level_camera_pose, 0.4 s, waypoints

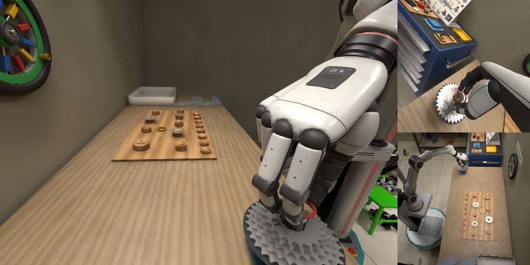R 148 182 193, 0 100 0, -90 0 -44, 35, tips 22 35 177, 34 91 178, 9 92 178, -15 61 80, -31 59 73. Base. Camera 319, 1 39 92, 100 -3 0
R537545298500600500410500456035t500500500i500500500m500500500r500500500l500500500 B500500500

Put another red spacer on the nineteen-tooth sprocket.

R537546298499600500410500456020t499509498i499496499m500496499l501500500
